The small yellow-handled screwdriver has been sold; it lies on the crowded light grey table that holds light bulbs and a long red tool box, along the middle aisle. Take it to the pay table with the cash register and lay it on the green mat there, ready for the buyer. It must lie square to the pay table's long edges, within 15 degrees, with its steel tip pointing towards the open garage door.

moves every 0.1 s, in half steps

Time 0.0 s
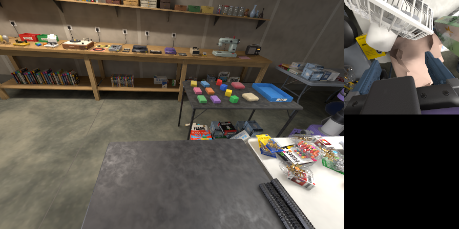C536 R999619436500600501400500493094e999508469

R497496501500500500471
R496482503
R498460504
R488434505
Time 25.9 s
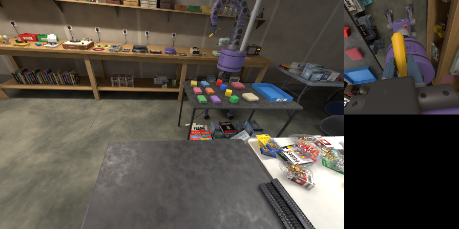C536 R635561769522597502492500600025e674467776

B574501500
B572501500
B572502500
B569502500
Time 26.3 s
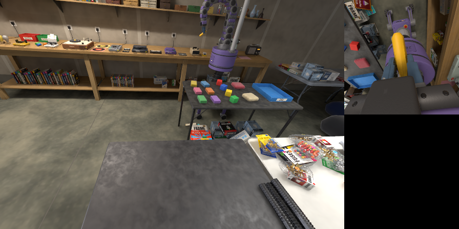C536 R602561765522597502492500600025e642467773

B568501500
B568501500
B567501500
B564502500
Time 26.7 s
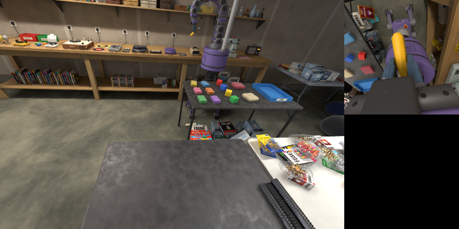C536 R573561762522597502492500600025e612467770

R506496501 B563502500
B560501500
B558501500
B556501500
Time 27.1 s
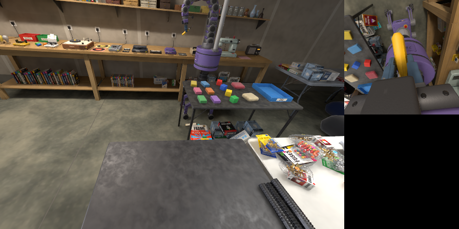C536 R547561759522597502492500600025e585467767

B554501500
B552501500
B548501500
B546501500
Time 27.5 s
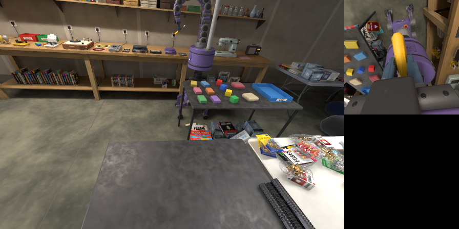C536 R525561757522597502492500600025e563467765

B543501500
B540501500
B538501500
B535501500
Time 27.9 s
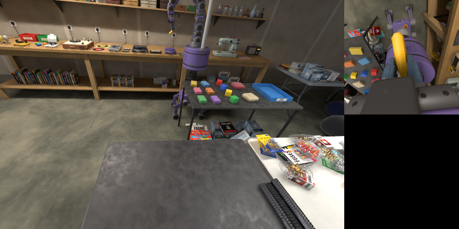C536 R507561755522597502492500600025e545467763

B531500500
B528500500
B525501500
B522501500
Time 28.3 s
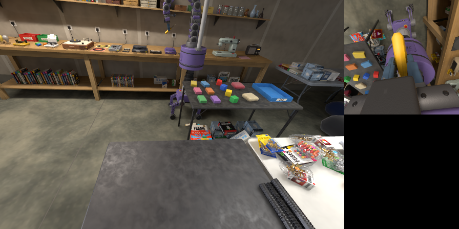C536 R495561754522597502492500600025e532467761

B518500500
B515500500
B512500500
B509500500
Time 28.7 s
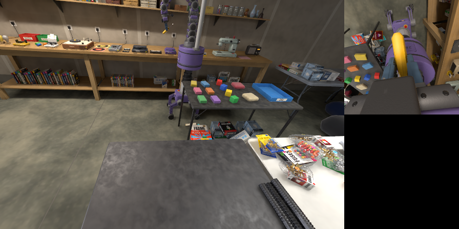C536 R489561753522597502492500600025e525467761

B505500500
hold
B503501501
B507501503
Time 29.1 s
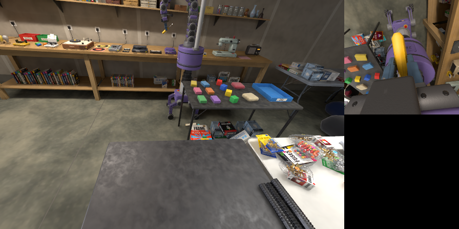C536 R488560753522598502491500600025e523467760

B512501504
B517502506
B521502508
B526503509
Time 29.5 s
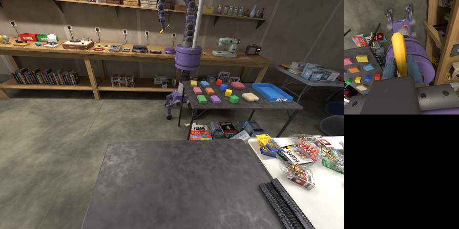C536 R480561750522597503489500599025e516467758

B531503511
B536504513
B539504514
B543505515
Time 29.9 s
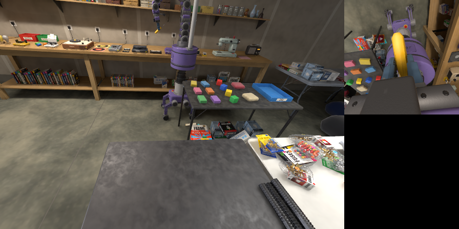C536 R465561743522597504485500599025e501467753

B547505517
B551506518
B554506519
B558507521
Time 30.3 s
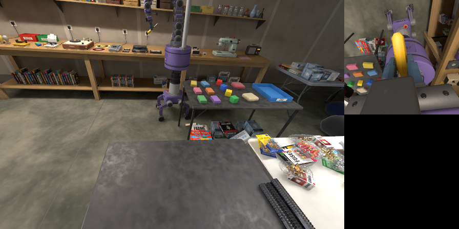C536 R443561732522597505480500598025e480467744

B561507522
B563508523
B566508524
B567508524
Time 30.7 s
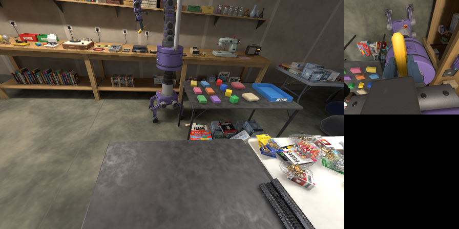C536 R418561717521597506473500596025e455467732

B569508525
B571508525
B572509526
B574509526
